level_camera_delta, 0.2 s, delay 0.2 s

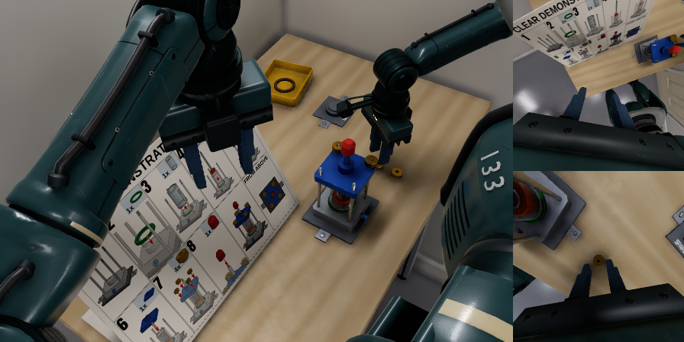R 206 745 674, 0 100 0, -32 0 95, 28. L -65 406 353, 0 100 1, 94 0 34, 44. Base. Camera 794, -5 76 65, 100 6 0

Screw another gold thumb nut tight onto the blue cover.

R500527500500501500507 L500500500
